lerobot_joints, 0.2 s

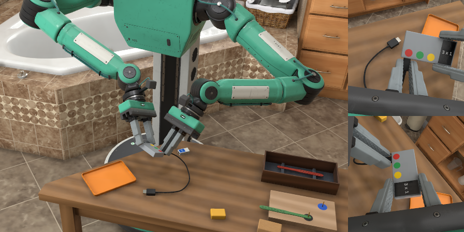R joints 98 2 -113 93 -144 40 48, 622 214 910, 58 56 -60, 82 -35 46, 41. L joints 40 62 -46 120 -132 56 31, 614 278 894, 67 -29 -68, -38 -92 1, 10. Torso joints 577. Camera 1556 672 1695, -77 -31 -55, -39 92 4
{"right_j1.pos": 97.5, "right_j2.pos": 1.7, "right_j3.pos": -113.5, "right_j4.pos": 92.9, "right_j5.pos": -143.6, "right_j6.pos": 40.0, "right_j7.pos": 48.4, "right_grip.pos": 37, "left_j1.pos": 39.7, "left_j2.pos": 61.6, "left_j3.pos": -45.5, "left_j4.pos": 119.8, "left_j5.pos": -131.6, "left_j6.pos": 56.2, "left_j7.pos": 30.8, "left_grip.pos": 9, "t1.pos": 576.8}

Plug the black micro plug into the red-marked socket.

{"right_j1.pos": 97.4, "right_j2.pos": 1.7, "right_j3.pos": -113.4, "right_j4.pos": 92.8, "right_j5.pos": -144.0, "right_j6.pos": 40.4, "right_j7.pos": 48.7, "right_grip.pos": 28, "left_j1.pos": 39.7, "left_j2.pos": 61.6, "left_j3.pos": -45.6, "left_j4.pos": 119.8, "left_j5.pos": -131.3, "left_j6.pos": 56.4, "left_j7.pos": 30.6, "left_grip.pos": 0, "t1.pos": 576.8}
